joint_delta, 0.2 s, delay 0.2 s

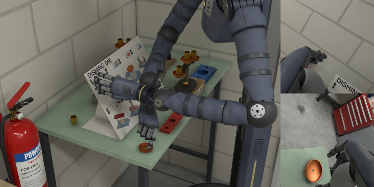R joints 30 4 -78 78 39 -42 -41, 365 169 48, 30 7 -95, -22 98 0, 46, tips 15 6 125, 15 91 126, 6 44 74, -10 40 65, -21 39 59. L joints -9 42 -23 113 19 7 82, 476 133 303, 36 -91 -18, -90 -29 -32, 96, tips 15 12 123, 21 -106 124, 4 -106 125, -13 -107 122, -28 -104 102. Torso joints 944. Base. Camera 447 1398 989, -4 -86 -51, -100 6 -2

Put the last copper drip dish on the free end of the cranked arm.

R496496496478505519488494t500505500i500492500m500500499r500500499l500500499 B500500500
